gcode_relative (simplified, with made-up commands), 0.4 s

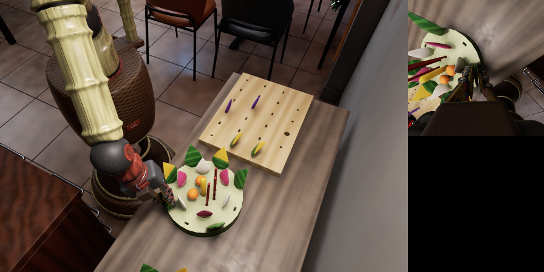R 600 -119 884, 12 27 -95, -40 -87 -30, 11. Base. Camera 935 -266 1640, -46 39 -80, 66 75 -1

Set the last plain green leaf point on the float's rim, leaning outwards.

G91 G1 X0.0 Y0.0 Z0.0 A0.0 B0.0 C0.0 S17.7
